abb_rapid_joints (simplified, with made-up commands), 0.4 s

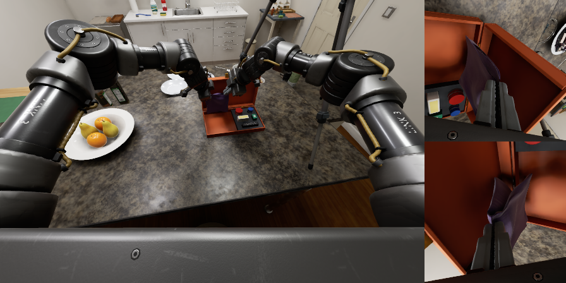R joints 93 16 -98 62 -48 4 32, 749 -73 166, 42 43 -80, -83 -18 -53, 2. L joints 101 5 -115 71 -46 -9 76, 728 17 166, 56 -21 -80, 83 18 53, 3. Torso joints 927. Base. Head 0 54. Camera 124 -1 603, 59 0 -81, 0 -100 0
T_ROB_R: MoveAbsJ [92.7,15.9,-98.4,62.3,-47.8,4.2,31.8], v10, fine, tool0;
T_ROB_R: g_MoveTo 1.9;
T_ROB_L: MoveAbsJ [101.2,4.9,-114.6,71.3,-46.2,-9.2,75.9], v10, fine, tool0;
T_ROB_L: g_MoveTo 3.2;
Set_torso [926.6];
Set_base [0.0,0.0,0.0];
Set_head [-0.1,54.1];

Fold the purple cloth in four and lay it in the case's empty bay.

T_ROB_R: MoveAbsJ [87.5,16.3,-99.0,62.4,-42.9,-1.4,32.2], v150, fine, tool0;
T_ROB_R: g_MoveTo 5.0;
T_ROB_L: MoveAbsJ [96.1,3.7,-117.9,67.3,-39.3,-10.0,70.3], v150, fine, tool0;
T_ROB_L: g_MoveTo 5.6;
Set_base [-0.1,0.0,0.0];
